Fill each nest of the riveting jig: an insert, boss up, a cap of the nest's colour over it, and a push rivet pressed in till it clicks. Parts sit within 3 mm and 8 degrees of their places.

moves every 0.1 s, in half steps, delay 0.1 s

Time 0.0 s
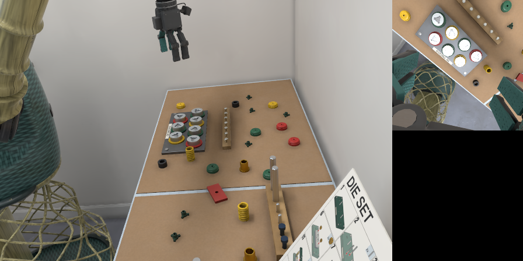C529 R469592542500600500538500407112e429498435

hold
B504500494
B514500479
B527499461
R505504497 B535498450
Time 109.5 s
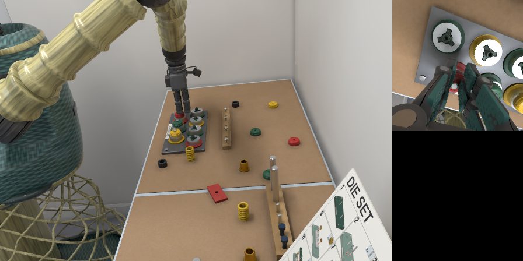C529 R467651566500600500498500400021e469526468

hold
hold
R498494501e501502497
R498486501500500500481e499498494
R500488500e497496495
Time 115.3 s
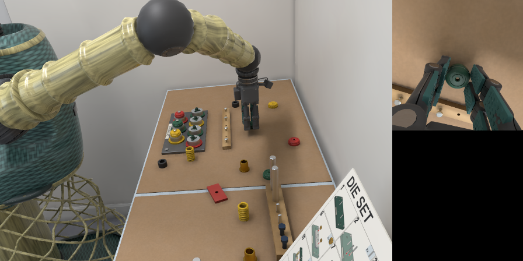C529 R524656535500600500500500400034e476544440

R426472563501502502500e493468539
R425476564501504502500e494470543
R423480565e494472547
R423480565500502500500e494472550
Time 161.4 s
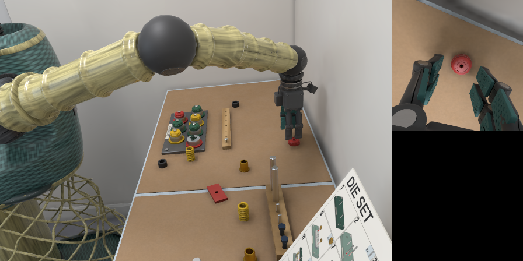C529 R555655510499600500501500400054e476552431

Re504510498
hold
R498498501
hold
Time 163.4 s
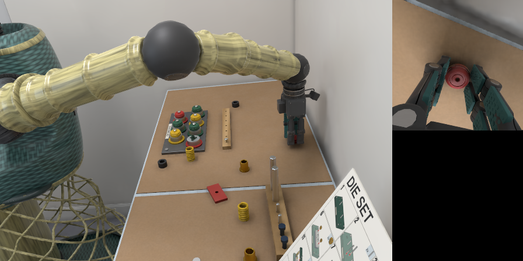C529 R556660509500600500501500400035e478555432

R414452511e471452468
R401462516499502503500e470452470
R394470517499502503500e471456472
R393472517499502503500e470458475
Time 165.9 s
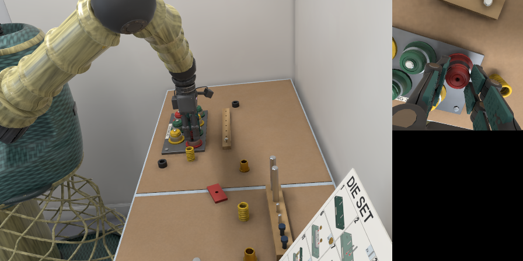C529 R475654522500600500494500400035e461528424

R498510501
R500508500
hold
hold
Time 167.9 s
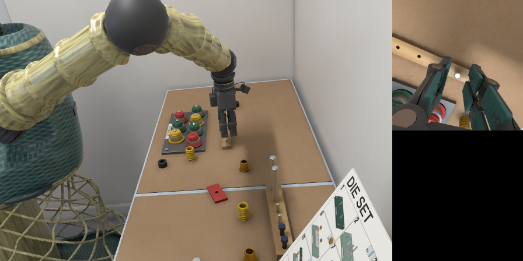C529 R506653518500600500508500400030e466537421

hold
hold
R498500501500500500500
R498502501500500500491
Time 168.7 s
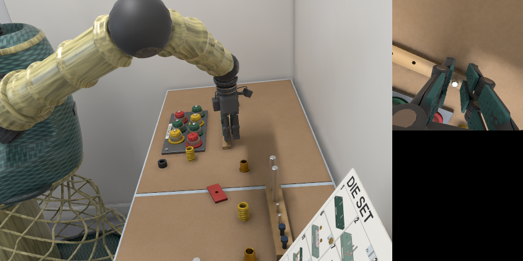C529 R507657518500600500508500400021e467539422

hold
hold
R498500501500500500479
hold
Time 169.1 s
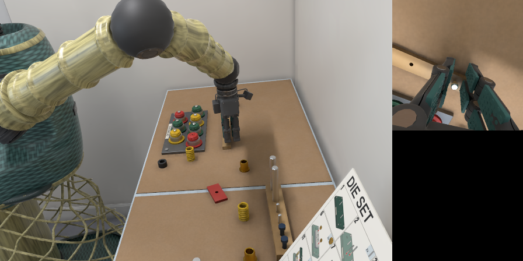C529 R507659518500600500508500400021e468540423

hold
hold
R500498500
R500494500
R500488500
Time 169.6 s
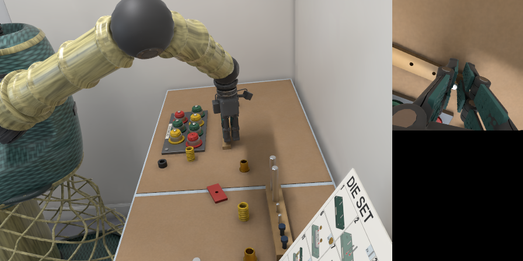C529 R507659518500600500508500400011e468540422

R500480500
R494472501e493492495
R473464504e488484488
R452460506e481474489
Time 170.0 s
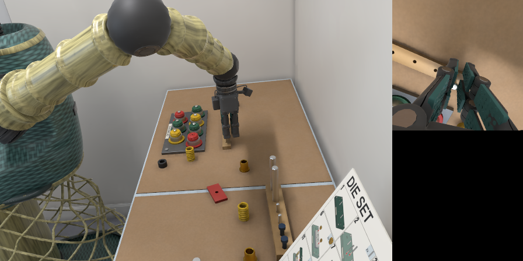C529 R507654518500600500508500400011e466538421

R432462511e479468493
R419468513e478468495
R419478511e481472498
R425486510e486478503
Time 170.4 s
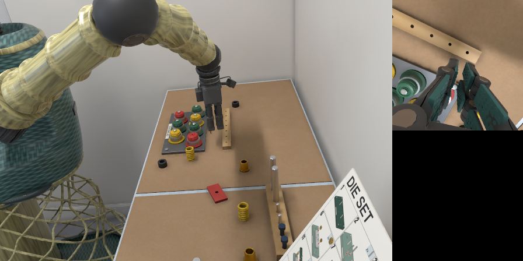C529 R493647520501600500508500400011e461531419

R442498509e494486505
R462508505e501496506
R484508504
R496504502
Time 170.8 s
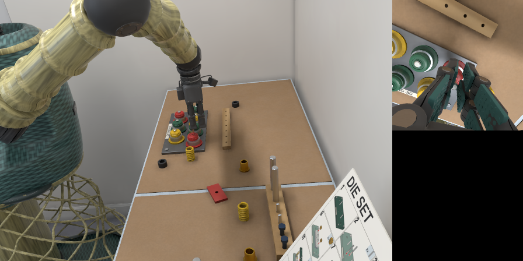C529 R480646522501600500508500400011e460527420

hold
R500500500
hold
R501502502
R500504504
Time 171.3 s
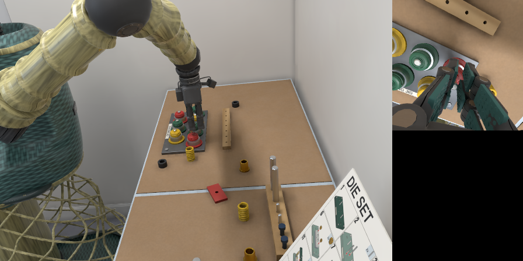C529 R479646522500600500508500400011e460527420

R499508503
R500510500
R500510500
R500510500
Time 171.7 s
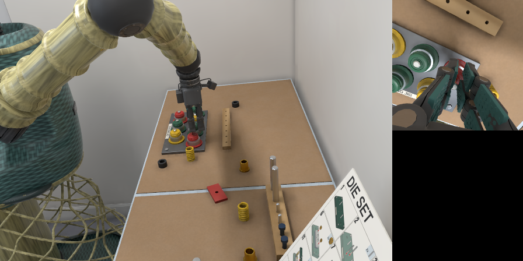C529 R479648522500600500508500400011e461528421

R500510500
R498510501
R498510501
R500510500
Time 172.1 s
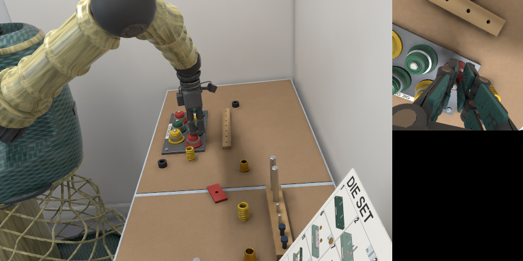C529 R479651522500600500508500400011e461529422

hold
hold
hold
R501498502498500501510
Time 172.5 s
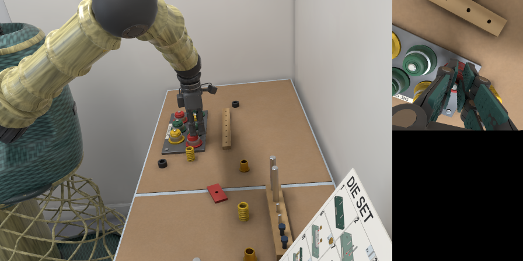C529 R479652522500600500508500400011e462529423

R501500502498500501508
R498500501500500500500
Re499506494
R500496500
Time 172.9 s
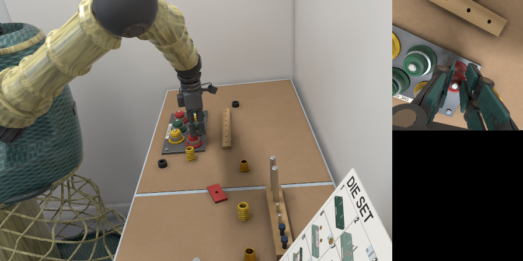C529 R479651522500600500508500400019e462529423

R500490500
R501486502
R498492501
hold
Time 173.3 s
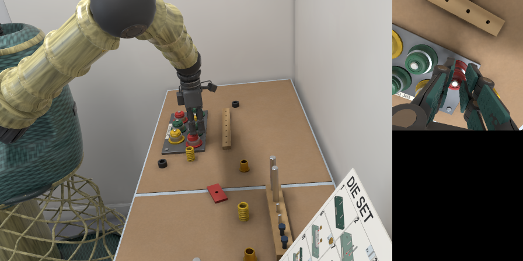C529 R480650522500600500508500400019e461529422

R500500500500500500481
hold
hold
hold
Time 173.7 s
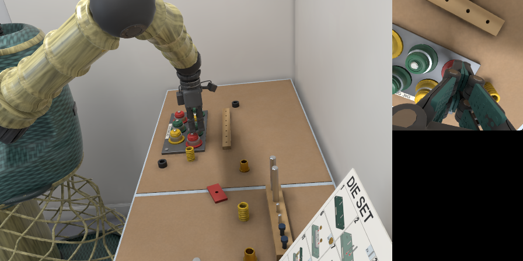C529 R479650522500600500508500400000e461529422

hold
R500506500
R500512500
R499514503
R499514503
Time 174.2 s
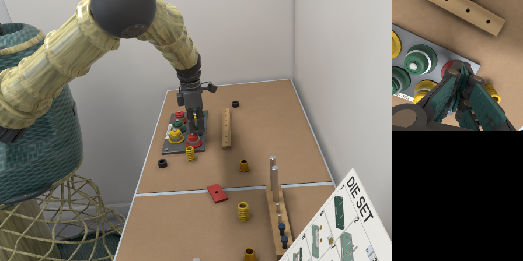C529 R479651522500600500508500400000e462529422

R500520500
R500522500
R500524500e510514502
hold
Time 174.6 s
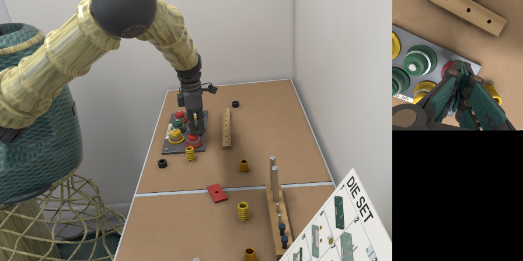C529 R480651522500600500508500400000e462529423

hold
R498496501
R497466499499500498512
R489434496e471472477
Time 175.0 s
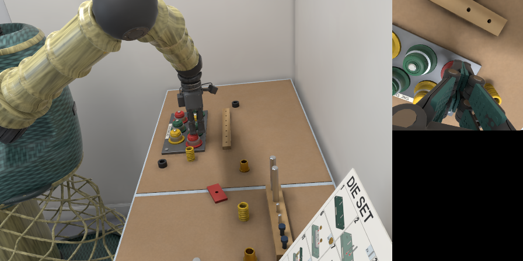C529 R480651522500600500508500400000e462530422

R480416492499500498540e464470464
R471420486500500500536
R463430485500500500539
R469446486
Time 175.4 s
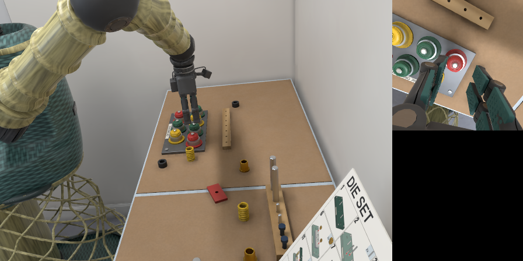C529 R475635520500600500508500400054e454523416

R478462491e479490479
R489482496e492500488
Re498500496
hold
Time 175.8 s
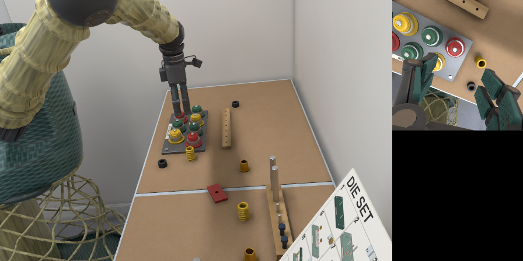C529 R470626518501600500508500400070e448519411

hold
hold
hold
hold
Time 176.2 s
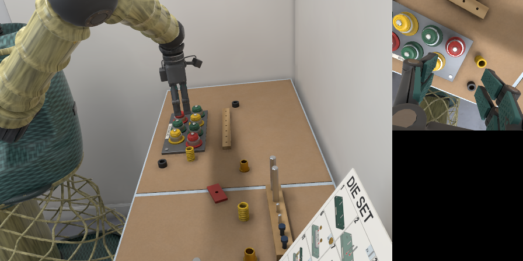C529 R470626518500600500508500400070e448519411

hold
hold
hold
hold
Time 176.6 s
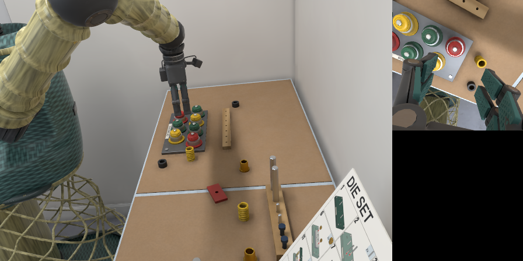C529 R470626518500600500508500400070e448519411

hold
hold
hold
hold
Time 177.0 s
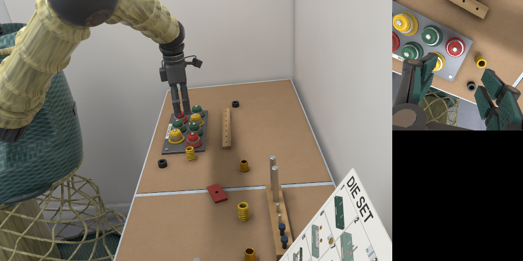C529 R470626518500600500508500400070e448519411

done
